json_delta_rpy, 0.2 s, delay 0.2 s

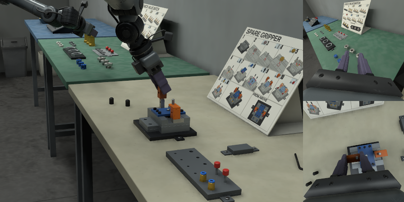R 555 -282 120, 50 0 -86, 1 -100 0, 38. L 496 476 190, 57 72 -38, 66 -69 -32, 29. Base. Camera 91 -1489 455, 32 90 -28, 94 -33 2

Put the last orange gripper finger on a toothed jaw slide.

{"right": {"position": {"x": -0.3, "y": -0.4, "z": -2.6}, "grip": 0.30}}
